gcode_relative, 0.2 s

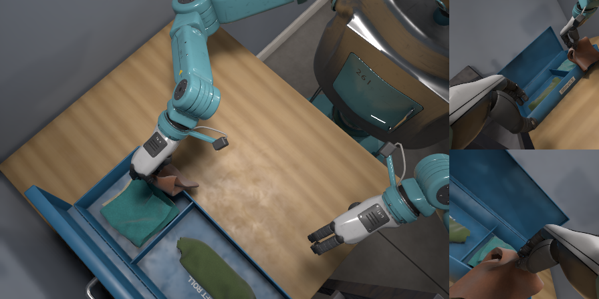R 657 -226 988, 25 -3 -97, 96 -10 25, 0, tips 14 36 125, 21 50 126, 4 50 126. L 503 110 1047, 28 -13 -95, -93 20 -31, 41, tips 15 -19 124, 21 -75 126, 4 -75 125. Base. Camera 682 9 1773, -22 -20 -96, -69 72 1

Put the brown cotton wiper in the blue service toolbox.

T1 G91 G1 X12.2 Y-0.5 Z-4.4
T2 G91 G1 X0.0 Y0.0 Z0.0 A0.0 B0.0 C0.0 S40.3
